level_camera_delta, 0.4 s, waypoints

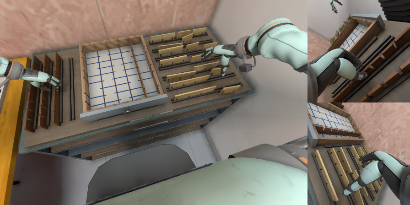R 239 396 357, 0 100 0, -65 0 76, 81, tips 13 -10 103, 18 89 104, 3 90 105. L -412 504 310, 0 100 0, -96 0 -27, 18, tips 13 -24 105, 17 -54 106, 4 -55 106. Base. Camera 587, 3 89 45, 100 -3 0

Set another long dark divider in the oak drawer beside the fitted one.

R500500500 L500517500500500500484t500492500i500509500m500509500 B500500500
